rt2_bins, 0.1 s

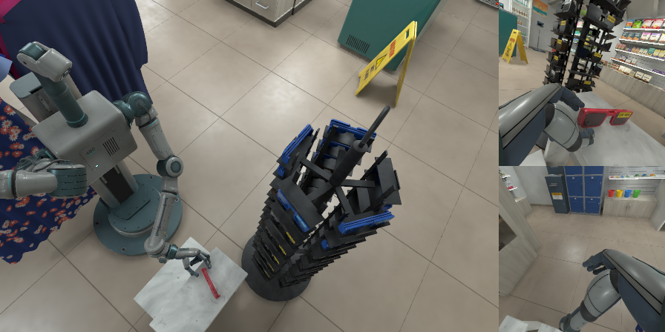R 271 -488 1070, 59 19 -79, -1 -97 -25, 93, tips 15 -10 122, 21 103 119, 4 105 123, -13 105 119, -28 101 98. L 637 -35 523, 84 -18 -52, -28 -95 -12, 47, tips 15 -24 122, 21 -84 123, 4 -88 123, -8 -25 77, -19 -28 73. Camera 878 -146 1857, -28 42 -87, 76 65 7

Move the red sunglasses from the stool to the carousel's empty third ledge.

0 128 128 128 128 128 128 0 128 128 128 128 128 128 128 128 128 128 128 128 128 128 128 128 128 128 128 128 128 198 129 119 125 128 128 128 128 128 128 128 128 128 128 128 128
